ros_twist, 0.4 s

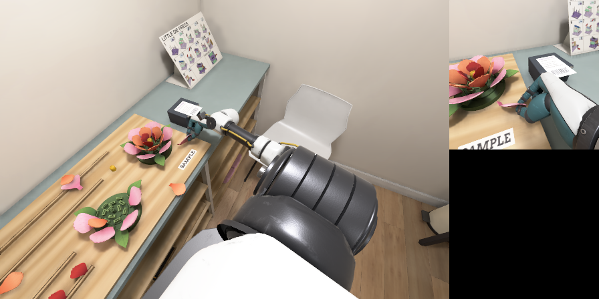R 507 -418 49, 30 57 -77, 92 -40 7, 0, tips 16 27 124, 18 41 122, 7 45 63, -10 43 56, -22 42 51. Base. Head -53 53. Camera 36 -65 691, 36 -48 -80, -80 -60 0

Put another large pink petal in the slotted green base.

twist: {linear: {x: 0.000, y: 0.000, z: 0.020}, angular: {x: 0.00, y: 0.00, z: 0.00}}
gripper: {position: 0.000}
thumb: {thumb_x: 0.000, thumb_y: 0.000, thumb_z: 0.000}
index: {index_x: -0.001, index_y: -0.002, index_z: 0.000}
middle: {middle_x: 0.000, middle_y: 0.000, middle_z: 0.000}
ring: {ring_x: 0.000, ring_y: 0.000, ring_z: 0.000}
little: {little_x: 0.000, little_y: 0.000, little_z: 0.000}
cmd_vel: {linear: {x: 0.000, y: 0.000}, angular: {z: 0.000}}
head: {pan: 0.00, tilt: 0.00}
